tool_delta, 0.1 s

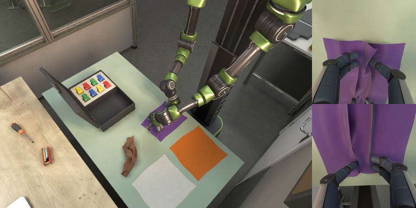R 148 1218 746, -1 100 0, -71 0 70, 31, tips 0 -24 145, 12 24 146, -12 24 146. L 30 1219 622, 0 100 0, -71 0 70, 21, tips 0 19 144, 12 -19 145, -12 -19 145. Base. Camera 2084, 2 83 55, 100 -3 0

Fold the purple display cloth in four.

R500501502500500500483t500510497i500492498m500492498 L500500501500500500499t500500500i500501500m500501500
